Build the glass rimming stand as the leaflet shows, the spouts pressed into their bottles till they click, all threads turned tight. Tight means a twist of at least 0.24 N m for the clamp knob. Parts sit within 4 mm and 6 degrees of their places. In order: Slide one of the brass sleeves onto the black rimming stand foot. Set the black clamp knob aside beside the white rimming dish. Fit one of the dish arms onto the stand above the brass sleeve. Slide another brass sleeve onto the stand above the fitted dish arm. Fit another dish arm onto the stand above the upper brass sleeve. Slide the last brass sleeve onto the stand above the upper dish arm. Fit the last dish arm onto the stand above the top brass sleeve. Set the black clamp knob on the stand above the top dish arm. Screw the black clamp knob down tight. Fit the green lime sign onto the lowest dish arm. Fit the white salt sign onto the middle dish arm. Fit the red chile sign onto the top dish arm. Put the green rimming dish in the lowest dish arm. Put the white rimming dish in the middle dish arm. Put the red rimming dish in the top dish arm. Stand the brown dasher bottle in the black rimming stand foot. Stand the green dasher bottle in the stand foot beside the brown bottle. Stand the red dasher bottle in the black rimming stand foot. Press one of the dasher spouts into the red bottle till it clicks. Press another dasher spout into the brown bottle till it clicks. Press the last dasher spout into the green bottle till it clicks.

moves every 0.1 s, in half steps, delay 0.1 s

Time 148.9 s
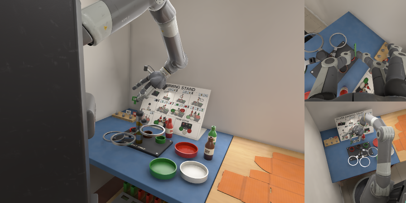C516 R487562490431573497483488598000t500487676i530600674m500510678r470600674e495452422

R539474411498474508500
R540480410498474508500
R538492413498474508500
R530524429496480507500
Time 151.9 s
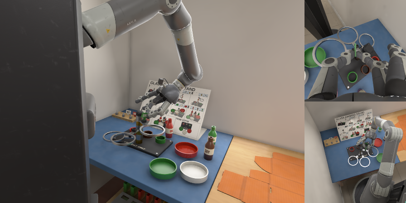C516 R499573460433572482458484589000t500487676i530600674m500510678r470600674e503455413

R492500498511502481500
R492500498508500482500
R492500498508500482500
hold
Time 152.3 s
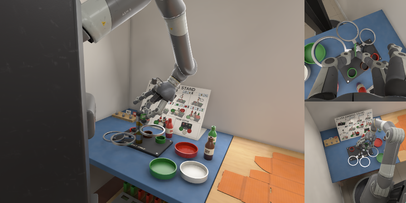C516 R497574459444582488456483588000t500487676i530600674m500510678r470600674e498446410

hold
hold
R500500500
hold
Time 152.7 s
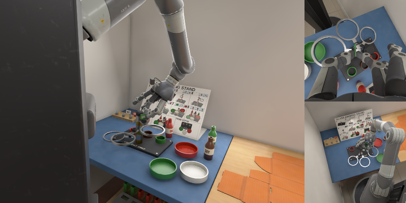C516 R497574459445583488456483588000t500487676i530600674m500510678r470600674e497445410

hold
hold
Rt500504499i500501499m500494498
Rt500501499i500500499m500498499
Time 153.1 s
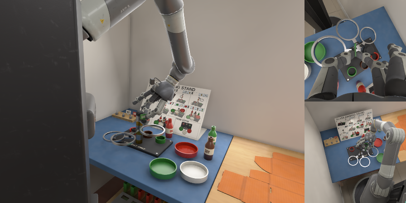C516 R497573459445583488456483588000t500487676i530600674m500510678r470600674e497445410

Rt500499500i500500501m500501500
Rt500498500i500500501m500502500
Rt500497500m500503500
Ri500502499
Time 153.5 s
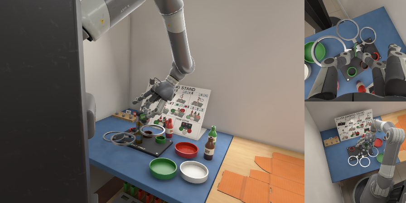C516 R497573459445583488456483588004t500485676i530599675m500513678r470600674e497445410

Ri500504497r500503498
Ri500513491r500513492
R498498499502500497500i500519487r500516490
R495498497508502486500i500521485r500516489
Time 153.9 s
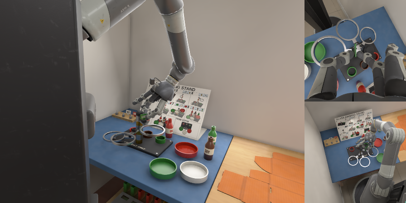C516 R497573459446583489456483588007t500484676i530606672m500514678r470611668e497445409

R488496493515502474500i500514490r500512491
R485494491518502469500r500509493
R485496491517504468500i500505496
R486498492517504468500i500506495
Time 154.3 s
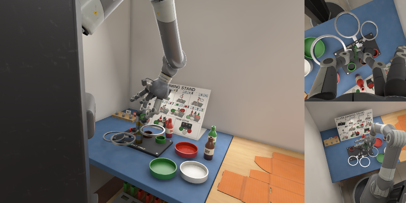C516 R495573458465594501454482587007t500484676i530620661m500514678r470624658e486433403

R486498492518502466500r500501499
R487496490518502466500
R486496492517504468500
R486498492517504468500
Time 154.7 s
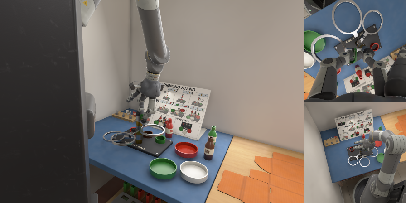C516 R493573456489598514452482586007t500484676i530624657m500514678r470623658e473423398

R486500492515502467500
R488500493512502472500r500502498
R493500496509502480500
R495500497507502483500
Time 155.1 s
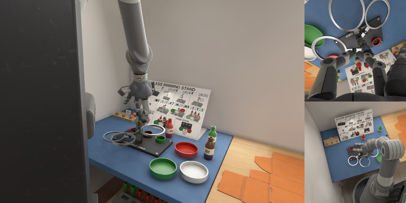C516 R491573455509597524450484585007t500484676i530624657m500514678r470623659e462419398

R495500497506500485500t500504500m500495500r500502498
R494500499503500490500t500505500m500494500
Rm500494500
Rt500501500m500498499
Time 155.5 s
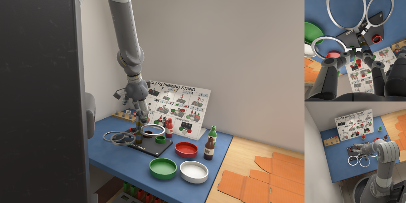C516 R490573455516595527449485585001t500486676i530625657m500511679r470622659e456418400

Rt500503499i500499501m500494497r500501499
Rt500504498i500494505m500491496r500497503
Ri500492507m500492496r500494505
Rt500505498i500492506m500491497r500493506
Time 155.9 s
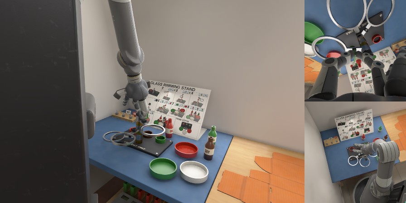C516 R490573455516595527449485585000t500487676i530620661m500510678r470619662e456418401

Ri500492506r500493505
Ri500493505m500492497r500495504
Ri500492505r500497502
R500498500i500493505
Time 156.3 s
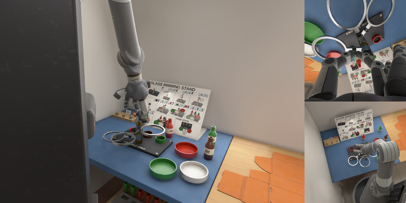C516 R490573455516595527449485585000t500487676i530611668m500510679r470610669e456418401

R500494500i500494504
R501484498i500495503
R499476497i500498501
R498470499501502498500
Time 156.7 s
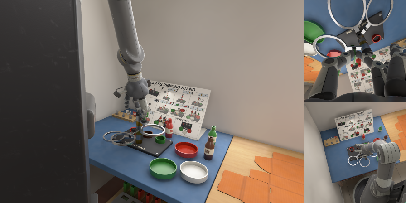C516 R490570455516595527449485585000t500487676i530604672m500510678r470607671e454416397

R499460502501508498500i500499500
R497466505500514500500
R496482507501516498500i500498501e474494496
R496494507499518497500i500497501e480498507
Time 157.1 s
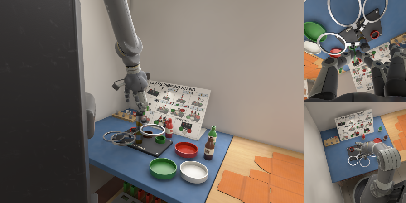C516 R489563455520594526457484589000t500487676i530603672m500510678r470607671e447414394

R496496507499518497500
R494494506499518497500
R494494506499520497500
R495494509499522497500
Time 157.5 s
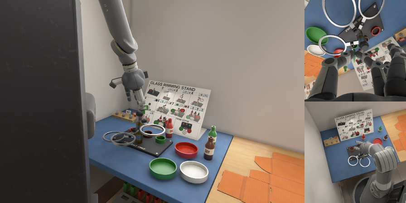C516 R488562457525594522470485594000t500487676i530600674m500510678r470607671e441414396

R494496510499528497500e483502513
R493494512500534496500e484502516
R492494514500538493500e480504523
R487494518497546494500
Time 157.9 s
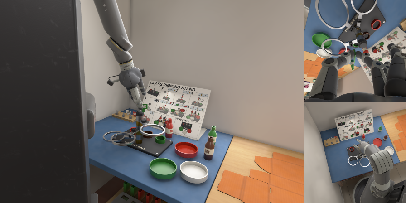C516 R487561459533593515494486599000t500487676i530600673m500510678r470607671e437415400

R485492521497556494500
R485492521497560494500
R484492523495562492500
R484492523494560494500
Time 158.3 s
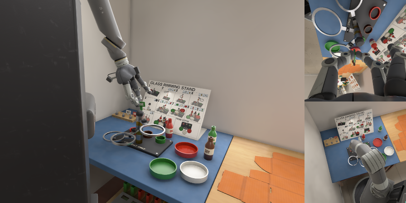C516 R484559463540591496538488592000t500487676i530600673m500510678r470607671e432418410

R486492524493560496500
R488492523493560496500
R490494522493560496500
R488494521492560498500
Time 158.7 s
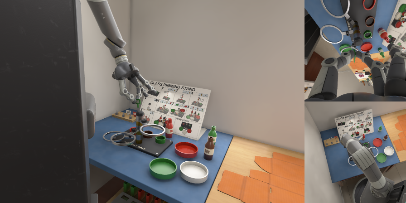C516 R481557468536589473575489565000t500487676i530600673m500510678r470607671e429425422

R490492522492560498500
R491498523491560499500
R491512523493560500500
R492542518493554500500
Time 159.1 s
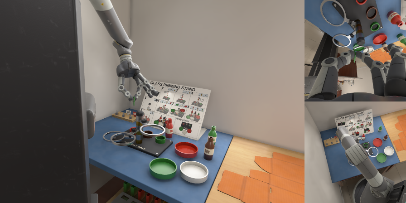C516 R478557472519587454597491524000t500487676i530600673m500510678r470607671e430434436

R495574513495542501500
R498596508496526502500
R498602503
R500600500
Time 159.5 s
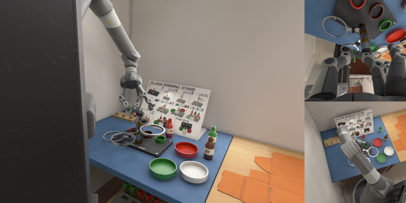C516 R476576474508585447600492502000t500487676i530600673m500510678r470607671e434449450

R501594498
R500572500
R500546500503500499500
R501522498
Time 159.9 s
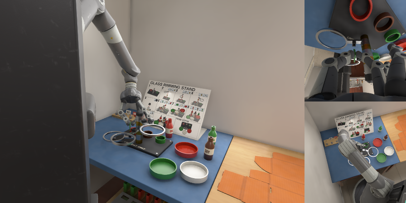C516 R476593474508585448600492502000t500487676i530600673m500510678r470607671e435459457

hold
hold
hold
hold
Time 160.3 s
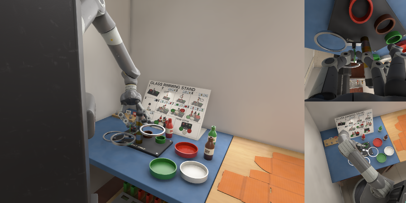C516 R476594474508585448600492503000t500487676i530600673m500510678r470607671e435459457

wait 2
R502500501500498507500
R506502501501498514500
R506508501500498512500
R503514499500498507500
